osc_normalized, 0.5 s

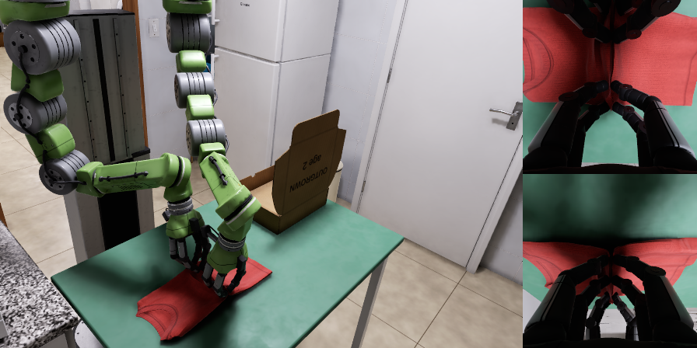R 421 -55 53, 31 0 -95, 0 100 0, 4, tips 18 -8 147, 18 12 146, -18 8 149, -18 -6 148. L 523 -54 52, -17 0 -99, 0 100 0, 1, tips 19 8 147, 18 -9 148, -18 -6 147, -18 11 147. Base. Camera 1029 -533 747, -57 67 -48, 73 68 7

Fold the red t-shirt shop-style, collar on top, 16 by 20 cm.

[-0.002, -0.002, 0.157, 0.000, -0.036, -0.001, 1.00, 0.000, 0.000, 0.000, 0.000, 0.000, 0.000, 0.000, 0.000, 0.000, 0.000, 0.000, 0.000, -0.002, 0.000, 0.160, 0.008, -0.031, 0.001, 1.00, 0.000, 0.000, 0.000, 0.000, 0.000, 0.000, 0.000, 0.000, 0.000, 0.000, 0.000, 0.000, 0.000, 0.000, 0.000]
